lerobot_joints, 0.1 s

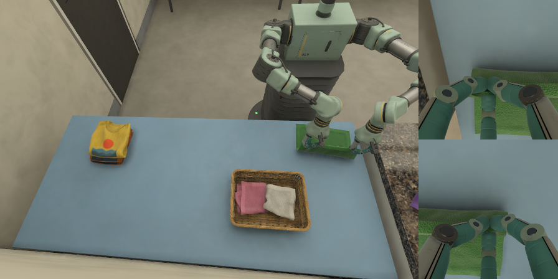R joints 107 14 -111 86 -106 85 -12, 569 -46 897, 16 -2 -99, -55 -83 -8, 4, tips 0 -7 147, 9 6 147, -10 7 146. L joints 103 28 -106 87 -112 89 -35, 592 149 898, 16 -2 -99, 40 -91 8, 2, tips 0 6 147, 6 -5 147, -11 -6 145. Torso joints 280. Base. Camera 1088 -409 1835, -49 -10 -87, -8 99 -7
{"right_j1.pos": 106.7, "right_j2.pos": 14.1, "right_j3.pos": -111.5, "right_j4.pos": 85.8, "right_j5.pos": -106.5, "right_j6.pos": 85.3, "right_j7.pos": -11.7, "right_grip.pos": 3, "right_thumb_x.pos": 0.0, "right_thumb_y.pos": -7.1, "right_thumb_z.pos": 147.1, "right_index_x.pos": 8.5, "right_index_y.pos": 6.2, "right_index_z.pos": 147.2, "right_middle_x.pos": -10.1, "right_middle_y.pos": 6.8, "right_middle_z.pos": 145.9, "left_j1.pos": 103.1, "left_j2.pos": 28.1, "left_j3.pos": -106.4, "left_j4.pos": 86.7, "left_j5.pos": -111.6, "left_j6.pos": 89.0, "left_j7.pos": -34.8, "left_grip.pos": 1, "left_thumb_x.pos": 0.0, "left_thumb_y.pos": 6.5, "left_thumb_z.pos": 146.7, "left_index_x.pos": 6.0, "left_index_y.pos": -5.3, "left_index_z.pos": 146.8, "left_middle_x.pos": -10.7, "left_middle_y.pos": -5.6, "left_middle_z.pos": 145.0, "t1.pos": 280.0, "forward.pos": 0.0, "left.pos": 0.0, "turn_left.pos": 0.0}

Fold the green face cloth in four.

{"right_j1.pos": 108.2, "right_j2.pos": 15.3, "right_j3.pos": -111.4, "right_j4.pos": 94.0, "right_j5.pos": -109.4, "right_j6.pos": 84.9, "right_j7.pos": -4.1, "right_grip.pos": 30, "right_thumb_x.pos": 0.0, "right_thumb_y.pos": 26.2, "right_thumb_z.pos": 121.8, "right_index_x.pos": -29.4, "right_index_y.pos": -16.6, "right_index_z.pos": 109.1, "right_middle_x.pos": 25.2, "right_middle_y.pos": -15.0, "right_middle_z.pos": 111.7, "left_j1.pos": 103.9, "left_j2.pos": 31.9, "left_j3.pos": -105.9, "left_j4.pos": 96.2, "left_j5.pos": -114.8, "left_j6.pos": 87.6, "left_j7.pos": -27.8, "left_grip.pos": 30, "left_thumb_x.pos": 0.0, "left_thumb_y.pos": -25.2, "left_thumb_z.pos": 121.7, "left_index_x.pos": -30.0, "left_index_y.pos": 17.7, "left_index_z.pos": 108.8, "left_middle_x.pos": 24.2, "left_middle_y.pos": 13.7, "left_middle_z.pos": 112.8, "t1.pos": 280.0, "forward.pos": 0.0, "left.pos": 0.0, "turn_left.pos": 0.0}
